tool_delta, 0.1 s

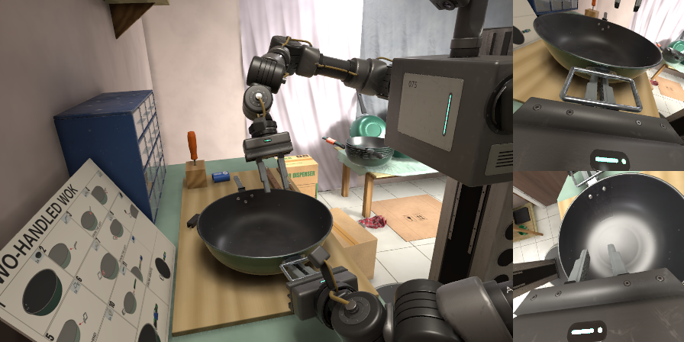R 32 307 681, 17 86 -48, -98 9 -19, 34. L 60 410 505, -34 25 91, 94 0 35, 7. Base. Camera 475, -2 36 93, 100 5 0

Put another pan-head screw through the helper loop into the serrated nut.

R446491473497486512484 L500500501500500500493 B500500500
